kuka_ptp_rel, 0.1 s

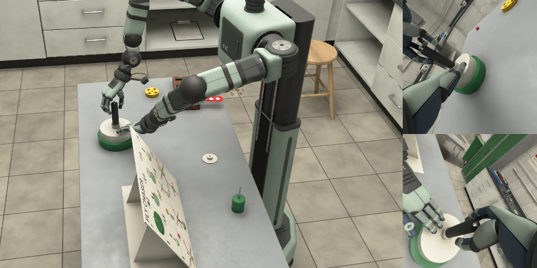R joints 121 11 4 113 -7 25 -26, 500 -188 148, -1 0 -100, 97 26 -1, 36, tips 13 15 105, 20 64 105, 5 64 105, -8 34 55. L joints 86 3 44 88 6 17 -73, 444 -83 49, 3 -4 -100, -48 87 -5, 25, tips 47 -87 62, 23 -120 81, 3 -128 86, -15 -122 82. Torso joints 810. Base. Camera 941 1390 1292, -36 -70 -61, -90 43 4

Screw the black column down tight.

R: PTP_REL {A1 -1.32, A2 0.99, A3 -2.25, A4 -4.07, A5 -6.81, A6 -8.27, A7 -10.50}
L: GRIP(9.9)
